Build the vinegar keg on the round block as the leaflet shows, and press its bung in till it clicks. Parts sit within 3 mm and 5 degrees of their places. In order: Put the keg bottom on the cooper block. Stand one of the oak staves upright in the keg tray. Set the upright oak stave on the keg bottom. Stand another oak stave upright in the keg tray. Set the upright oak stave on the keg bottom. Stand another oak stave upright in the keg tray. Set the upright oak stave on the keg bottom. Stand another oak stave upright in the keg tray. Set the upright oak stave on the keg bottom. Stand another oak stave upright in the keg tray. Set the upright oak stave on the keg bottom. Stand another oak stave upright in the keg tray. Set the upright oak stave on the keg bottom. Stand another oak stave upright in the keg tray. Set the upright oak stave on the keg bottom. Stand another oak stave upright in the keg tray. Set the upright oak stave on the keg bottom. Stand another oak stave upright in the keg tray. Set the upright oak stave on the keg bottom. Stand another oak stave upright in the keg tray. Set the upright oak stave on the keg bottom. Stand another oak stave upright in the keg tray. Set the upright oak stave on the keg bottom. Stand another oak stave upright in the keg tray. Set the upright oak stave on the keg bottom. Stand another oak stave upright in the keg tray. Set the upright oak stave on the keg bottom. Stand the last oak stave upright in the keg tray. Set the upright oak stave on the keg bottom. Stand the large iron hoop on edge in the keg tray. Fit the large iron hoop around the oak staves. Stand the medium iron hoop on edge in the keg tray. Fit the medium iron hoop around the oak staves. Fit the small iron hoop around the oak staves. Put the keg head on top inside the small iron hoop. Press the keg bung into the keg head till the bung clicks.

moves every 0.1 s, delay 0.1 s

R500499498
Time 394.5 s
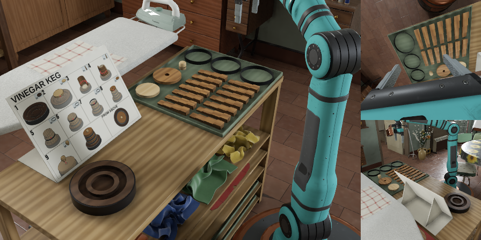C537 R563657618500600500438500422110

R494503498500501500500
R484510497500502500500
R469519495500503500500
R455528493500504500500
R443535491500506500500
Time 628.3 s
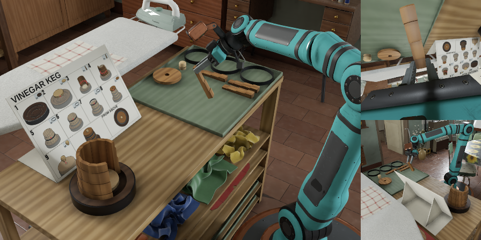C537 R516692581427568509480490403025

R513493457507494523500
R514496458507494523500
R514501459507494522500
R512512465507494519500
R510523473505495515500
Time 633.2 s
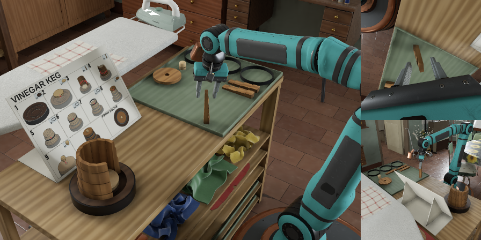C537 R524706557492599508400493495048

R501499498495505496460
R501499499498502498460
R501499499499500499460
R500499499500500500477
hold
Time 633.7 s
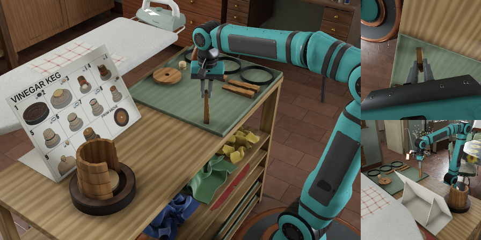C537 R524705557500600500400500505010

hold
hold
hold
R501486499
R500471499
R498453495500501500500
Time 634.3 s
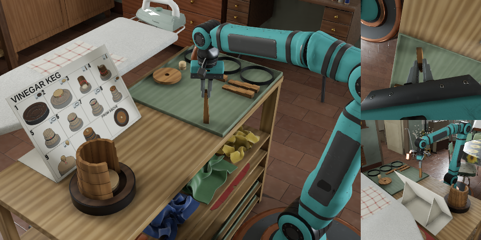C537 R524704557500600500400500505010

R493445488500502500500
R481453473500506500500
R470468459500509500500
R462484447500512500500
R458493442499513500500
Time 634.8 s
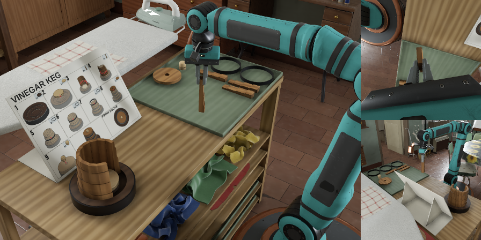C537 R517687548500600501401500512010

R457498440499514500500
R456500439499514501500
R456500439499514501500
R456500439499514501500
R456500439499514501500
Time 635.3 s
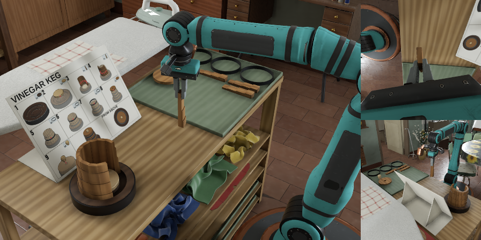C537 R500686525500600501405500530010

R456501439499514500500
R456501439499514500500
R456501439499514500500
R456500439499514501500
R456500438499514501500
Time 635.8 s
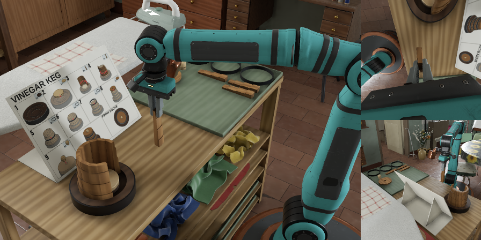C537 R481686500501600501413500549010

R456500439499514501500
R457501440499514500500
R461503444499512500500
R465504450499510500500
R472508459499507501500
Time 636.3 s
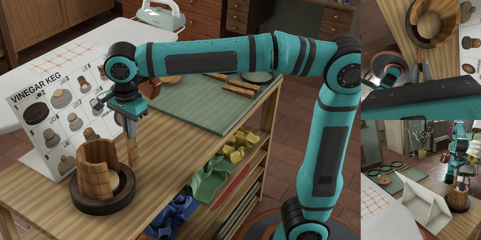C537 R464687477501600501423500564010

R478511467499505501500
R484515474
R488515479
R492511486
R497505493500500500500
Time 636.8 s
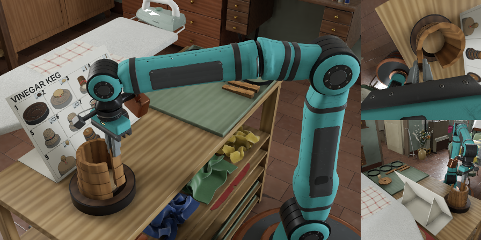C537 R455692465500600500427500568010

hold
R501499499
hold
hold
R501500500
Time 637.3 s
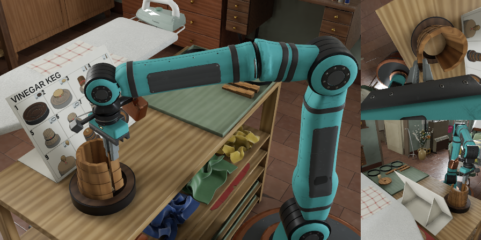C537 R454693463500600500427500568010

R500502500
R499504499
R498505498
R498505498
R498505498
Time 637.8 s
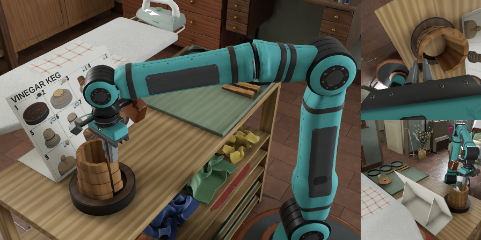C537 R453695463500600500427500568010

R498505499
R499505499
R500506499
R500506499
R501506500
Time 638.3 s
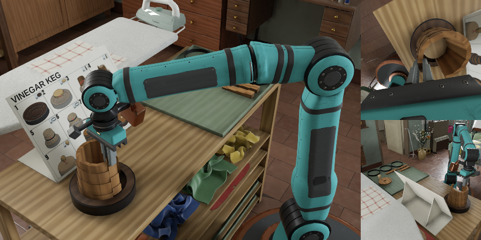C537 R452697462500600500427500568010

R501506500
R501506501
R501506500
R501506500
hold
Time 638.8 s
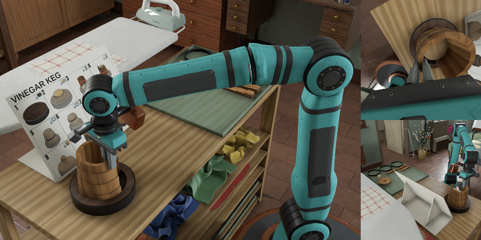C537 R452701462500600500427500568010

hold
hold
R501499500
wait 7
R501499500500500500515
R501499500500500500511
hold
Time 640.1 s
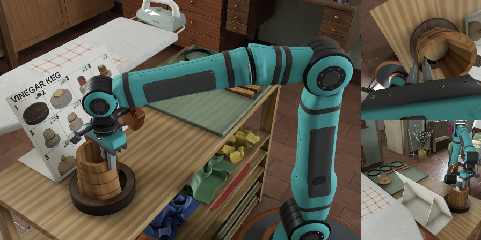C537 R452701462500600500427500568010

hold
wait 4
R502498501500500501500
hold
hold
hold
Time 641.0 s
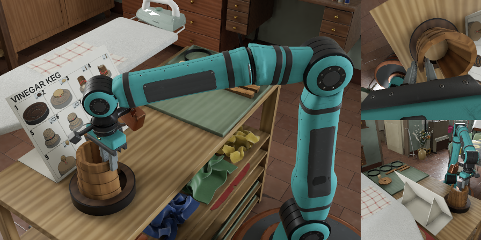C537 R452701462500600500427500568021

hold
R502487500
R503475502
R507465509500502499500
R513465520500505498500
R524479538500510496500
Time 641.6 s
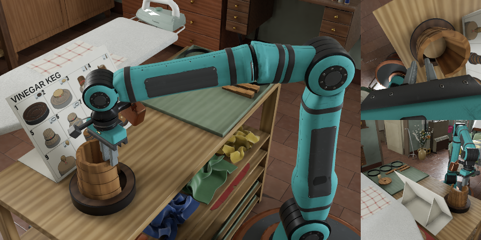C537 R453695463500600500427500569021

R533494554500514495514
R541507565501517494500
R543512569501518494500
R544514571501518493500
R545515571501518493500
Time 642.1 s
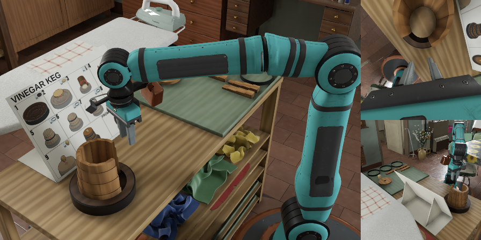C537 R465692483506600500441504581035

R545515572501518492500
R545515571502519493500
R545515571502519493500
R545515571502519493500
R545515572502518492500
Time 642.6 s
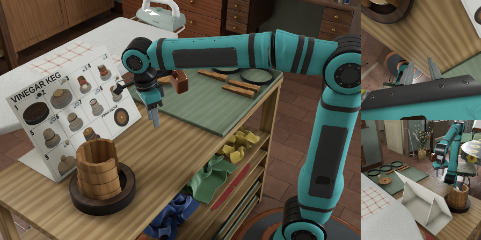C537 R483699512515599497465508593035

R544514572502518492500
R544515571502518492500
R544515571502518493500
R545515571502518493500
R544515571501518493500
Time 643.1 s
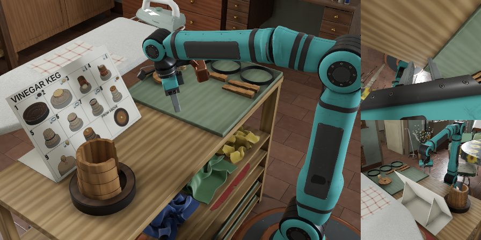C537 R500705540524597493490510599035

R544514571501519492500
R544515571502519492500
R544515571502518492500
R544514570502518492500
R544514570502518492500
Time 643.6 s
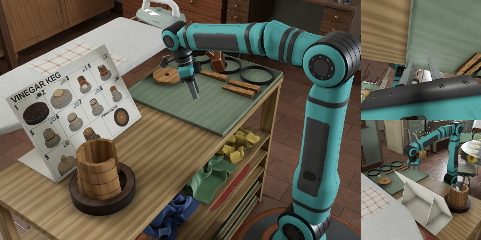C537 R518711569531594486517508598035

R543515570502518492500
R543515570502518492500
R542515569501518493500
R540514565501517493500
R536512558501515494500
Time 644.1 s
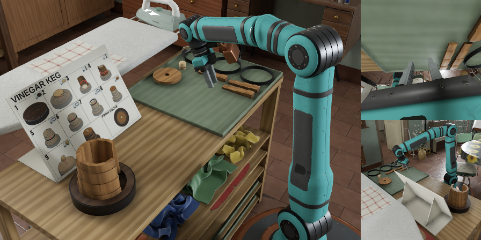C537 R535717597535591479542505591035

R528509545501512495500
R520506532501508496500
R513504519501505497500
R507501511
R504500505501501499500
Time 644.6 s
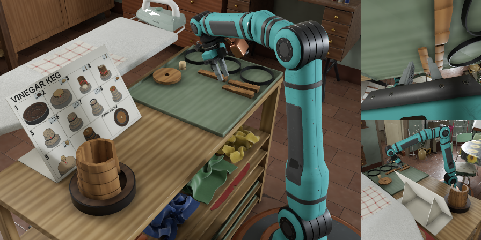C537 R546721615537589473557501582035

hold
hold
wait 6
R499499498
R499499497
hold
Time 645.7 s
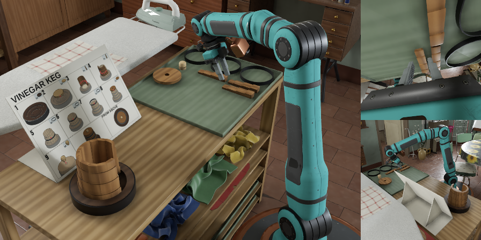C537 R547721616538589473557500582035

hold
hold
R503506497
R506514495
R506519494
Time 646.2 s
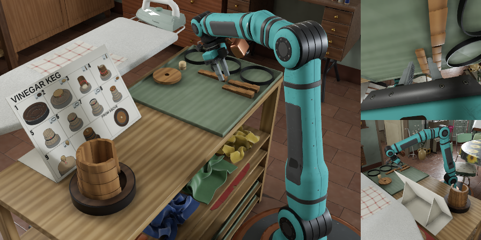C537 R548723616538589473557500582035

R505521495
R503520497
R501518498
R500512499
hold
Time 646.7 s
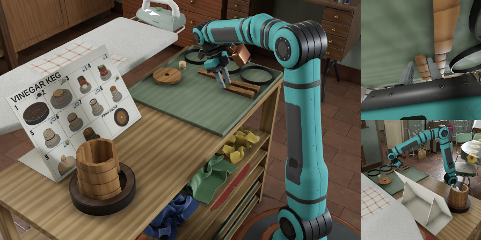C537 R549731614538589473557500582035

R500501499
hold
R501498499500499500479
R500498499
hold
hold
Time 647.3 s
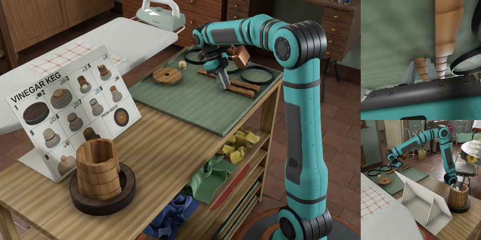C537 R549732614538589474557500582026

hold
hold
R501485499
R500471498
R497455496502500502500
R493449493503500505500
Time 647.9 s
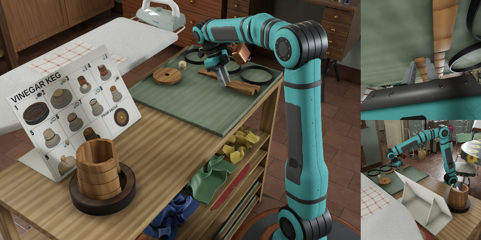C537 R549727614538589474557500582025

R485451488507499511500
R478458482509499516500
R474466477512499520500
R472471475513499522500
R473475474513498523500
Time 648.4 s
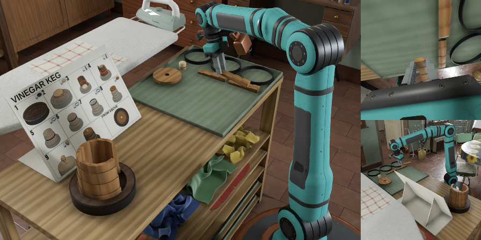C537 R542710609522596485556501583025

R474476473513498523500
R476477472513498523500
R477478471513498523500
R479479470513498523500
R481480470513498522500
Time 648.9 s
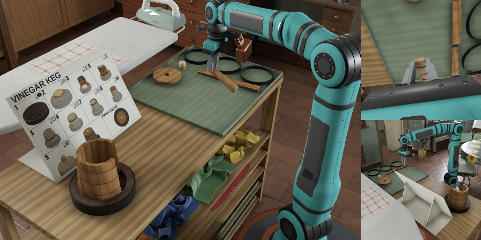C537 R531701598490599503553502585025

R483481469513498522500
R484482468513498523500
R485484468513498523500
R486485467513498523500
R487487467513498522500
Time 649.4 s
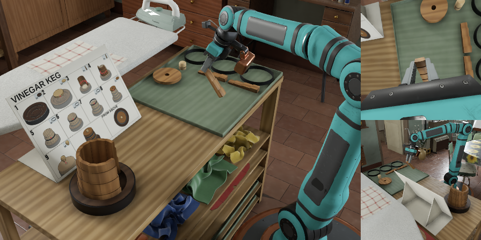C537 R524694586460590520549503587025

R488489466513498522500
R489491466513498522500
R490493466513498523500
R491495466513498523500
R492499466512499522500
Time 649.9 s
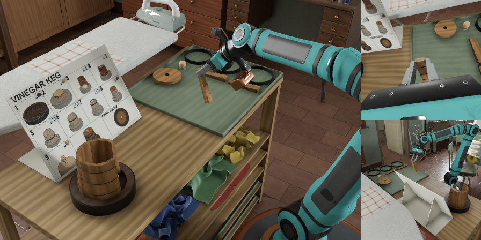C537 R519690573435568533546501589025

R494511470511499519500
R496524476509499515500
R499532486506499510500
R500532493
R501523497
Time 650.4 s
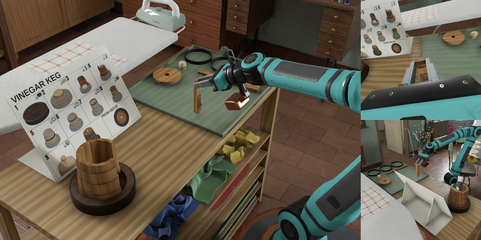C537 R516697563421547539544500590025

hold
hold
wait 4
R501499500
R501500501
hold
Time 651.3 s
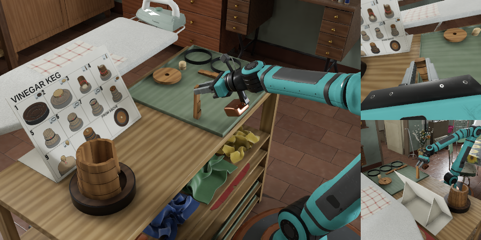C537 R516702563421546540544500590025

hold
hold
R501502499
R501505499
R501505499
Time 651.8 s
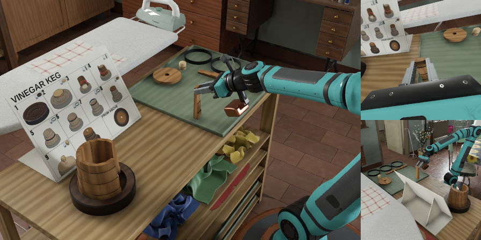C537 R516702563420546540544500590025

R500503500500500500523
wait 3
R501499499
hold
hold
R501500499501494495500
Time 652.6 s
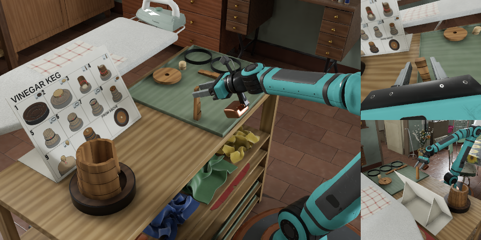C537 R516703563421546540544500590048

R500500499503487490500
R500500500506478482500
R500501500508472477500
R500501500510467473500
R501502500510464470500
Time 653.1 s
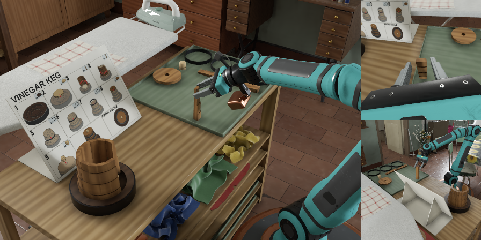C537 R516704563423559524520487597048

R501502500510462469500
R501502499510462469500
R501501500510462469500
R501500499511462469500
R501500500511462469500
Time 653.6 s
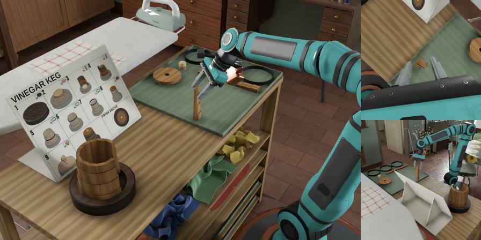C537 R516705563449586500462477589048

R501500500510462470500
R500500500509465471500
R500500500508469474500
R500500500507475479500
R501499500505481485500
